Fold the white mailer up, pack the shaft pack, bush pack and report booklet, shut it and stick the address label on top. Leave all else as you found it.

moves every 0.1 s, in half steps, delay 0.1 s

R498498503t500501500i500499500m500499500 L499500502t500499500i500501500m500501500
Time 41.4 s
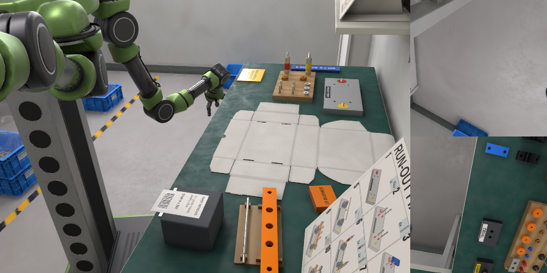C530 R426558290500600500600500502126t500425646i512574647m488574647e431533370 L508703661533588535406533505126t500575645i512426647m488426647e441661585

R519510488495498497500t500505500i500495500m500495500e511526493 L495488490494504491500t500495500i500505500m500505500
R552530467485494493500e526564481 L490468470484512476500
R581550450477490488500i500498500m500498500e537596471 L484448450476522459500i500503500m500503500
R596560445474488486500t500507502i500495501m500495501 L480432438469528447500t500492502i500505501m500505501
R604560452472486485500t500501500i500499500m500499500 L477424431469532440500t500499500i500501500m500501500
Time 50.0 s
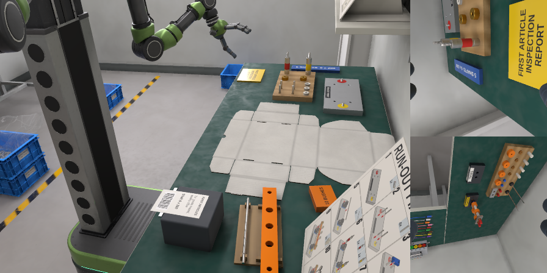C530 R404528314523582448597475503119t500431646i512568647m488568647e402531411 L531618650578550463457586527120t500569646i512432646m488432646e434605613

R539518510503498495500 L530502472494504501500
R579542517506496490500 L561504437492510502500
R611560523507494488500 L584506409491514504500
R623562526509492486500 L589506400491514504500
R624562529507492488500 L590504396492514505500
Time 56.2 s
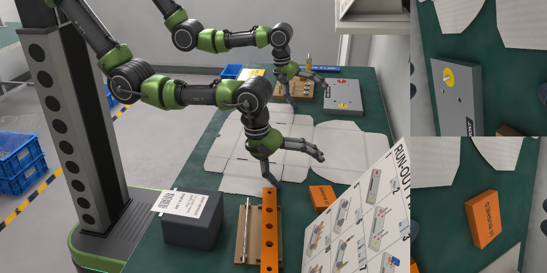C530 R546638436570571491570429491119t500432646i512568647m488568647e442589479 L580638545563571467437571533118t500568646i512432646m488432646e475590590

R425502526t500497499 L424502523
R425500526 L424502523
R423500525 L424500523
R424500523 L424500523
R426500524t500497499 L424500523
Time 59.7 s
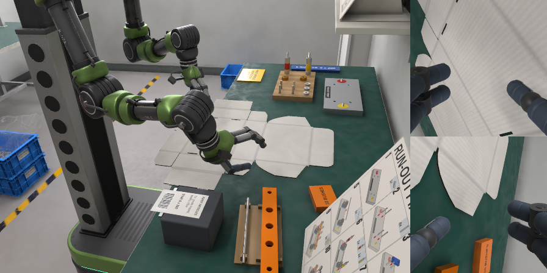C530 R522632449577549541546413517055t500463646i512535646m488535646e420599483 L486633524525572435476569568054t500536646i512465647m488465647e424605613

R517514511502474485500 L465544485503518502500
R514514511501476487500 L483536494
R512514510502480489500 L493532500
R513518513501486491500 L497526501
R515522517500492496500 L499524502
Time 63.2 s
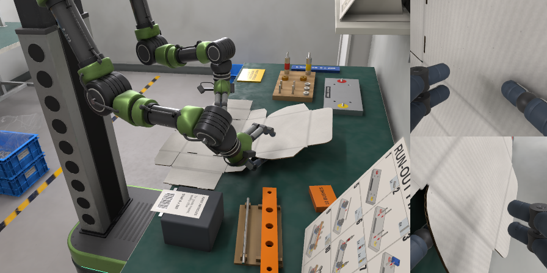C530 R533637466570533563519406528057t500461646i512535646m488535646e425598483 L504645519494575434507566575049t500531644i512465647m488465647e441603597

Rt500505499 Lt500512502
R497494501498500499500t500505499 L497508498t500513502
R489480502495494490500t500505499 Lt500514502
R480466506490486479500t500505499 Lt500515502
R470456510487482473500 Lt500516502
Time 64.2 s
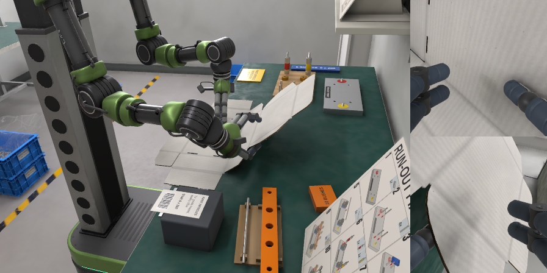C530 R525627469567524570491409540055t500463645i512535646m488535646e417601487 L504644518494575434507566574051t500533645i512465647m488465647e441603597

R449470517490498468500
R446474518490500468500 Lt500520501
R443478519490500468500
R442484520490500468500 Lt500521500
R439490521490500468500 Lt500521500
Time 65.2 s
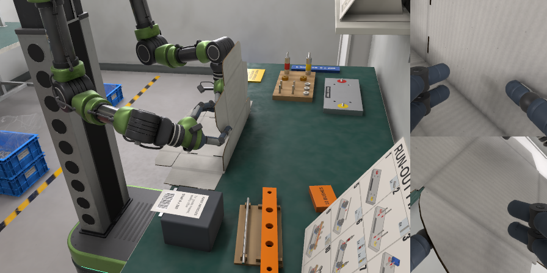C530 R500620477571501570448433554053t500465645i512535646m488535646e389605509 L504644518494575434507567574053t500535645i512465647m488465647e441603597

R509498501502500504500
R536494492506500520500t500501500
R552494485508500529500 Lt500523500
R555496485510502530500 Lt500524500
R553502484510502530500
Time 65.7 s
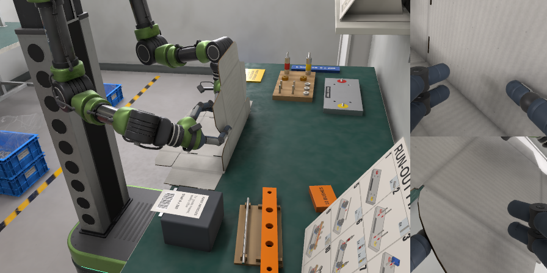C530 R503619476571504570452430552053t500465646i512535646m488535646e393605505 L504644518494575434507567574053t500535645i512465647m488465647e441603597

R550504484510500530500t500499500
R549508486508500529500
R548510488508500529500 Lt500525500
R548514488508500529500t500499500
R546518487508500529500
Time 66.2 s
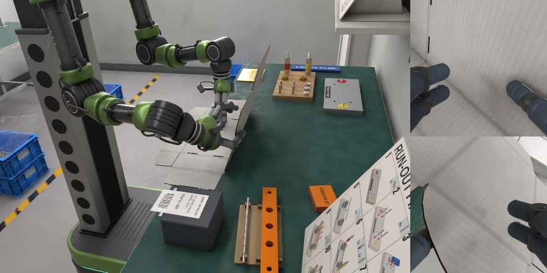C530 R514621472569514571469417547054t500464646i512535646m488535646e404604496 L504643518494575434507567574054t500535645i512465647m488465647e441603597

R544522487509502527500 Lt500525499
R541524488509504527500
R540526490509508527500 Lt500525499
R539528491512512526500
R537532490513514527500 Lt500525499
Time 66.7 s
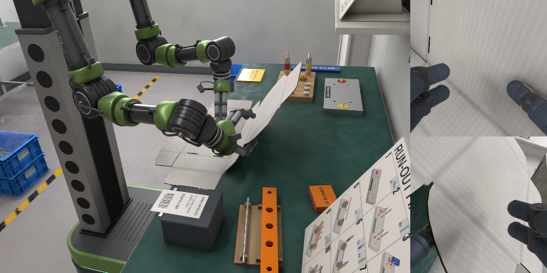C530 R524626469567523571488409541054t500464646i512535646m488535646e415601488 L504643518494575434507567574054t500536645i512465647m488465647e441603597

R529532488513516525500
R513522473508512517500 Lt500526499
R493512455
R481502441
R476500440
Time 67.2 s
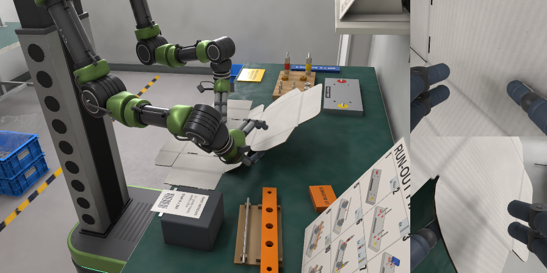C530 R529632464569528567506406534054t500464646i512535646m488535646e421599484 L504643518494575434507567574054t500536645i512465647m488465647e441603597

R483498459
R491498480
hold
hold
hold
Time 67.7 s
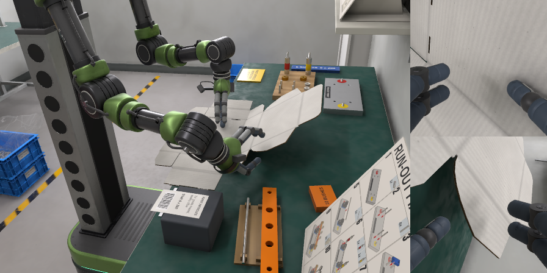C530 R525632455569528567506406533054t500464646i512535646m488535646e422598480 L504643518494575434507567574054t500536645i512465647m488465647e441603597

hold
R501500503 Lt500526499
R503502502
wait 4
R499500502 Lt500527499
Re501492498 Le494494506
Re501484498 Le494486506
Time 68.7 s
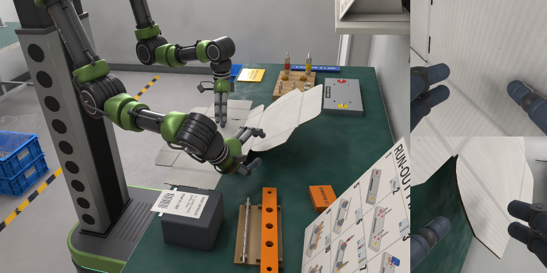C530 R526632455569528567506406534054t500464646i512535646m488535646e422598480 L504643518494575434507567574054t500536645i512465647m488465647e441603597

R501500503e501476498 L498518506e493480507
Re503472499 L498520506e493474507
Re504466498 Le493470507
Re504460498 Le494464506
Re505454496 Le494458506
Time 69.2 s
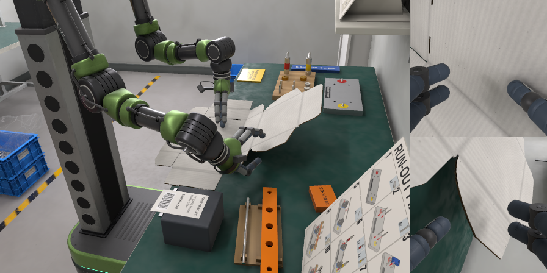C530 R525632456569528567506406533054t500464646i512535646m488535646e422593480 L504643518494574434507567574055t500536646i512465647m488465647e441598597

Re506450494 Le495454504
Re509446494 Le495452504
Re510444492 Le496450502
Re510442492 Le499448502
Re511440490 Lt500527498e500448500
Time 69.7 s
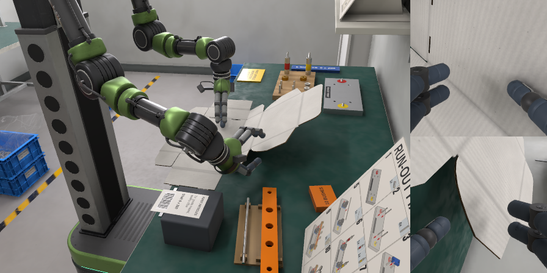C530 R526632456569528567506406533054t500464646i512535646m488535646e424582479 L504643518494574434507567574055t500536646i512465647m488465647e441588598

Re515440488 Le501448498
Re516438486 Le504448498
Re519438486 L497518505e504450498
Re519442486 Le505452496
Re519446486 Lt500527499e505456496
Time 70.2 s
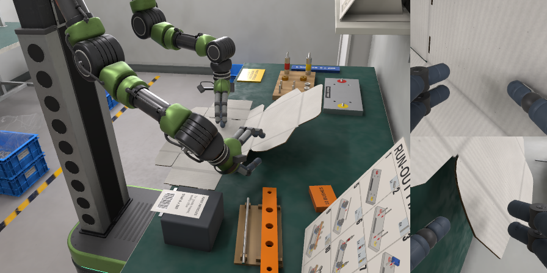C530 R525632456569528567506406533054t500464646i512535646m488535646e427568476 L504643517494574434507567574055t500537645i512465647m488465647e442576597

Re519450486 Le505462496
Re519456486 Le505466496
R502498501e516462486 Le505472496
Re514470490 L498516506
hold
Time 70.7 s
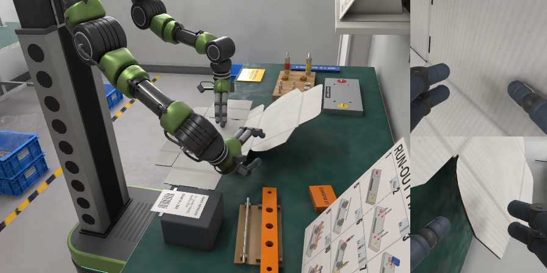C530 R525632456569528567506406533054t500464646i512535646m488535646e431557473 L504643517494575434507567574055t500537645i512465647m488465647e443568596

R501498503
hold
Lt500527500
Lt500526500
hold
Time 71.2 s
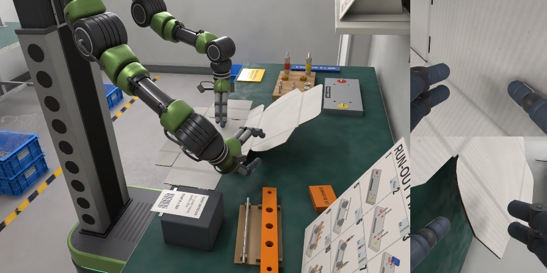C530 R525632456569528567506406534054t500464646i512535646m488535646e432555472 L504643517494575434507567574055t500537645i512465647m488465647e443566595

hold
R498506496483486504500
R493514493467472507500
R476524489457470515500
R461532490460482527500
R458530495476502542500
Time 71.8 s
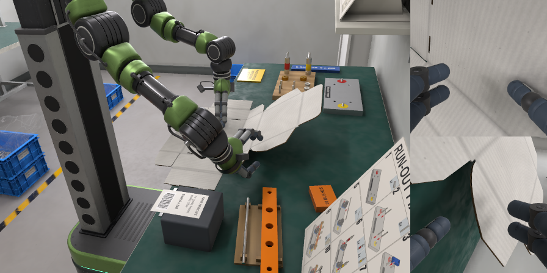C530 R524635454560541569505412548054t500464646i512535646m488535646e433555472 L504643517494575434506566574055t500537646i512465647m488465647e443566595

R468522501494520551500
R486514515507528545500
R502512530511526531500
R513514546508516517500
R512512555
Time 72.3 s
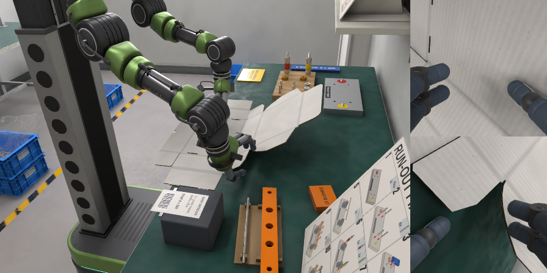C530 R518640455550562561535421551054t500464646i512535646m488535646e432556476 L504643517494575434507566574055t500537646i512465647m488465647e443566595

R492496542
R470476526502500501500
R458456521 Lt500526499
R460444529
R471444543
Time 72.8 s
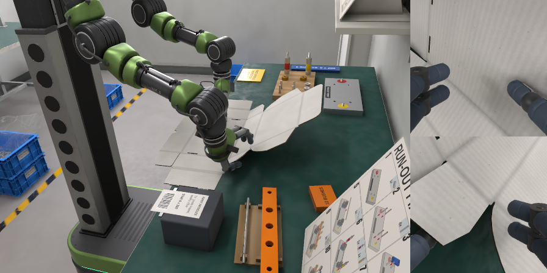C530 R515638463550562561540422548054t500464646i512535646m488535646e426561482 L504643517494575434506566574055t500537646i512465647m488465647e443566595

R483450553
R494460562
R502470568
R510484570
R518496568
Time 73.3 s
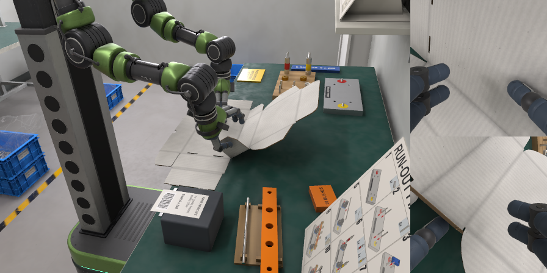C530 R511627476550562560540422548056t500463646i512535646m488535646e416565492 L504643517494575434507567574055t500537646i512465647m488465647e443566595

R525510565
R532518558
R537530550
R540538542t500501499
R530532528
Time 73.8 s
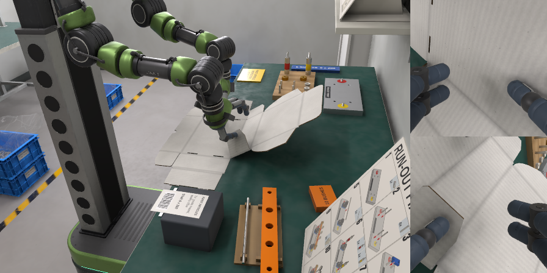C530 R516630488550562561540422548055t500463646i512535646m488535646e417565494 L504643517494575434507567574055t500537646i512465647m488465647e443566595

R516516512t500501500
R488488490
R468466472
R458460454
R463468443t500499500
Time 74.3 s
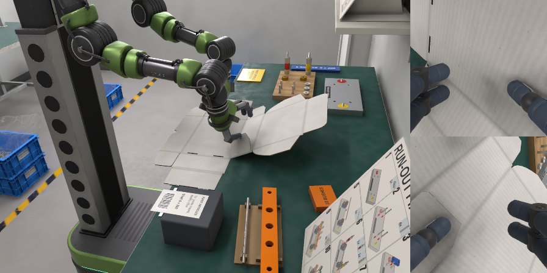C530 R517631489550562561540421547054t500465645i512535646m488535646e418565494 L504643517494575434506567574055t500537646i512465647m488465647e443566595

R469484433
R477496431
R488500452
R496502476
R499502494
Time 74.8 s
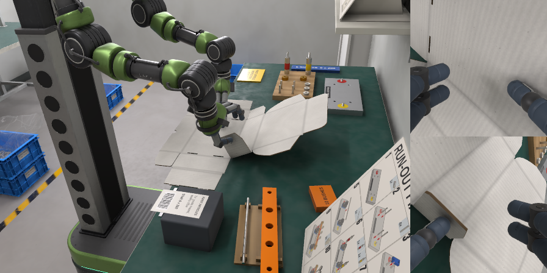C530 R511627475550562561539421547054t500464645i512535646m488535646e416565491 L504643517494575434507567574055t500537646i512465647m488465647e443566595

hold
R501500503
R496500500497502501500
R467498484493510500500 Lt500526498
R432500473485522502500
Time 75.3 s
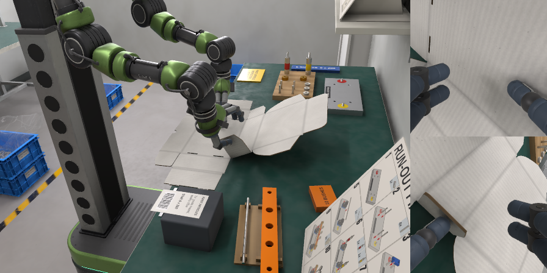C530 R510628474550562561540422548054t500464645i512535646m488535646e416565491 L504643517494575434507567574055t500537646i512465647m488465647e443566595

R397510499473534505500
R376520535464542508500
R369524569465542514500
R370524586473540516500
R375524593489542521500
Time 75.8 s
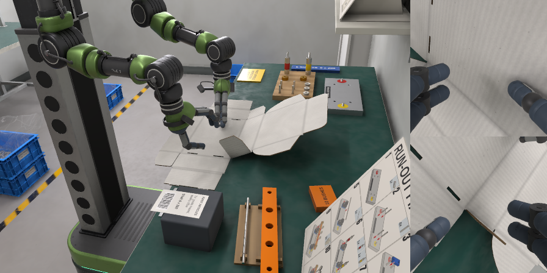C530 R489631476558574534555434550054t500464645i512535646m488535646e390568505 L504643517494575434507567574055t500537645i512465647m488465647e443566595

R377526597499544523500
R380530597505546515500
R382540596509544501500 Lt500525500
R405562587517540480500
R437580574524534466500
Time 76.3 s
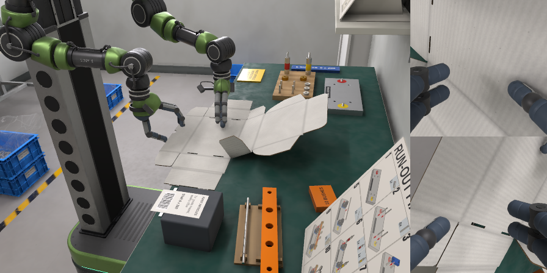C530 R461637497556582512576443530054t500464645i512535646m488535646e361562508 L504643517494574434507567574055t500537645i512465647m488465647e443566595

R489578547522524462500
R536562525515516469500
R570538506507508481500
R575514500
R556480498500500500500
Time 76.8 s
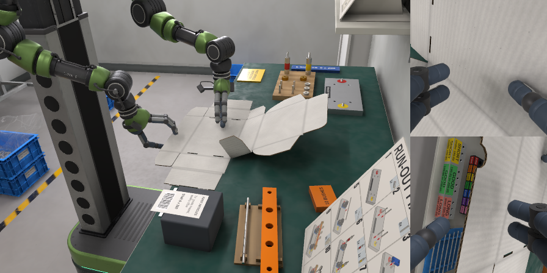C530 R460651507575565510565424509054t500464645i512536646m488536646e354559503 L504643517494574434507567574055t500537646i512465647m488465647e443566595

R533450500498500506500
R519442500498500511500
R520444498499500513500 Lt500525499
R524452496499500513500
R529458495499500513500t500504500
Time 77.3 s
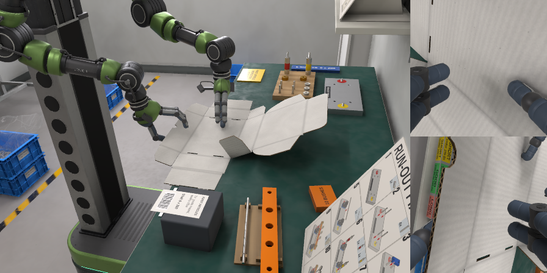C530 R468642506572569509568428509058t500460646i512536646m488536646e360562503 L504643517494575434507567574055t500537646i512465647m488465647e443566595

R532464494499500513500
R536466492498500515500t500506500
R541470491496500514500t500508499 Lt500524499
R546474491496500514500t500510499
R550482492498500515500t500511499 L496518507
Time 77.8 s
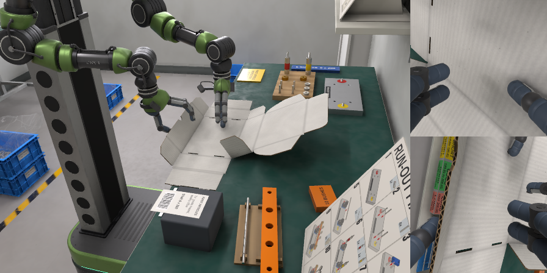C530 R474635504564576508576435510061t500457646i512536646m488536646e369565504 L504643517494574434507567574055t500537646i512465647m488465647e443566595

R553488491499498516500t500512499
R554494489498498518500t500513498
R554500489497500517500t500513498
R541504491497500512500t500512498
hold
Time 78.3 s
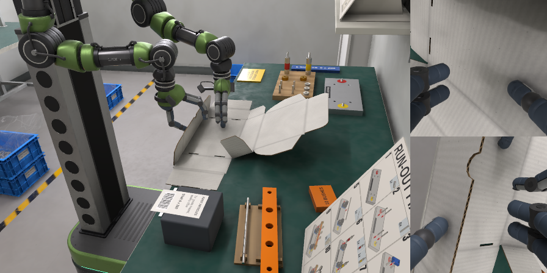C530 R483634502555583507582445511055t500463645i512536646m488536646e382567504 L504643517494574433507567574055t500537646i512465647m488465647e443566595

R495500504500500496500
R472496511501500487500t500506500
R455496514502500482500t500504500
R451502514503500481500t500501501
R454510513502500482500t500499501
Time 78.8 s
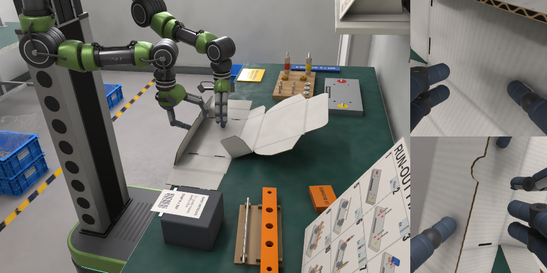C530 R481634503557582507581442511047t500471644i512536646m488536646e379567504 L504643517494574433507567574055t500536645i512465647m488465647e443566595

R456516513501500484500t500497501
R461522513501500487500t500496500
R465524511501500487500t500495500
R477518507t500496500
Rt500497500
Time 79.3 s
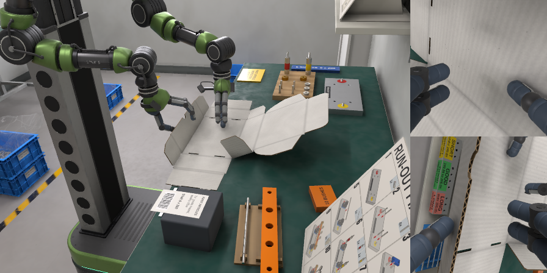C530 R472637505567574508573433510051t500467645i512536646m488536646e364563503 L504643517494574433507567574055t500536645i512465647m488465647e443566595

hold
hold
Rt500499500
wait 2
Lt500525500
R504502500
hold
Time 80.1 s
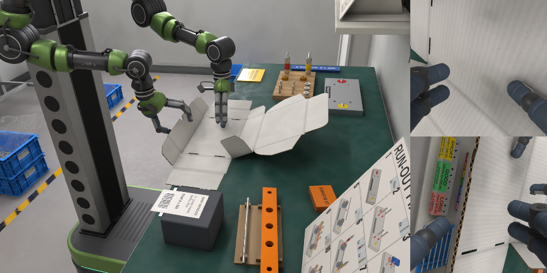C530 R471638505568573508572431510054t500464645i512536646m488536646e363563503 L504643517494574433507567574055t500536646i512465647m488465647e443566595

Lt500525499
hold
hold
R469488490508492503500
R441478477514482509500
R439476462516464520500
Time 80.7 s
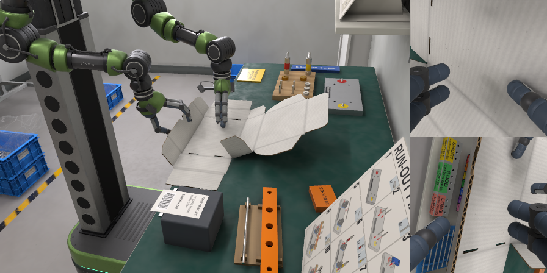C530 R468637504567573512573432510054t500464645i512536646m488536646e362562504 L504643517494574434507567574054t500536646i512465647m488465647e443566595

R459482448518450528500
R477492431525444520500
R481502417535446508500
R479506406530446493500
R473506397510442480500
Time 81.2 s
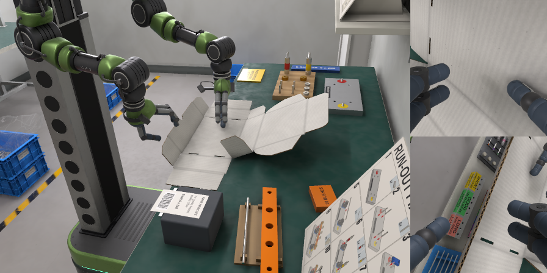C530 R459635491547574547573437525055t500464645i512536646m488536646e373565516 L504643517494574433507567574054t500536646i512465647m488465647e443566595

R474510403490440470500 Lt500526499
R486514425479440470500
R503518454478446474500
R518518483481456481500
R524520511489468488500
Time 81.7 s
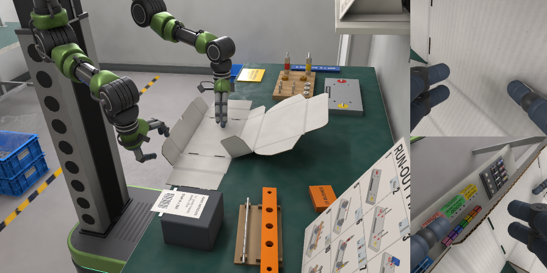C530 R456637475537569562542428555055t500464645i512536646m488536646e386567513 L504643517494575434507567574055t500536646i512465647m488465647e443566595

R524518537
R528506541497494498500
R541486521 Lt500526498
R555468499
R564460493
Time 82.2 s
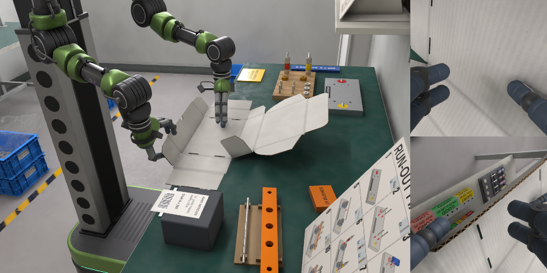C530 R462638480533571563533429562055t500463645i512536646m488536646e385568511 L504643517494574433507567574055t500537646i512465647m488465647e443566595

R563462505
R562464518
R557470534
R550474548
R541484559
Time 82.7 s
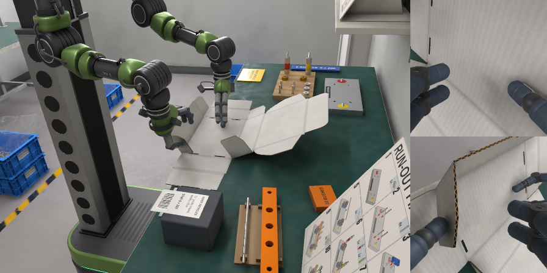C530 R476630483533571562533429562056t500462645i512536646m488536646e391568506 L504643517494574434507567574055t500537645i512465647m488465647e443566595

R529492566t500502500
R518500568
R505508571 Lt500526500
R492518568
R480526565t500502500
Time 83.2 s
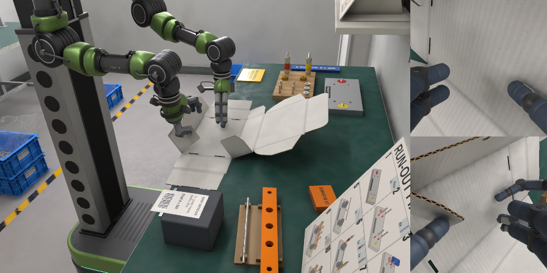C530 R480630497533571562533429562055t500463645i512536646m488536646e389568505 L504643517494574433507567574055t500537645i512465647m488465647e443566595

R477524552
R481518533
R497502505
R517486473
R527474446t500499500
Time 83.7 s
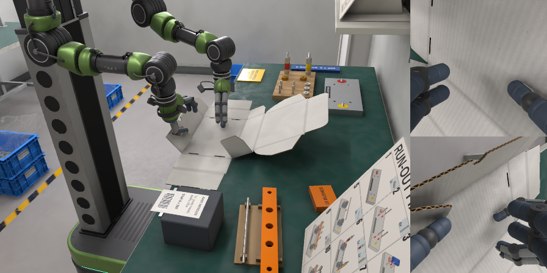C530 R477633504533570563533429562053t500465645i512536646m488536646e383568507 L504643517494574433507567574055t500537646i512465647m488465647e443566595

R523474430 Lt500525499
R509482425
R491492424
R484498435t500499500
R487500461
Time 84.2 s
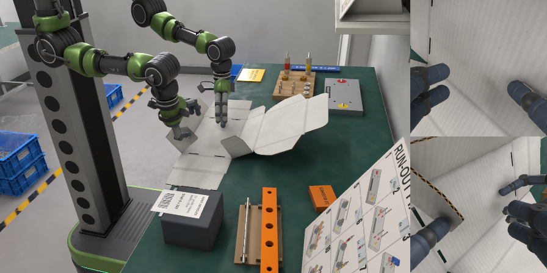C530 R479629489533570563533429562054t500464645i512536646m488536646e391568505 L504643517494574434507567574055t500537646i512465647m488465647e443566595

hold
hold
hold
R497496486t500496500i500504500m500504500
R490492470t500488500i500512500m500512500
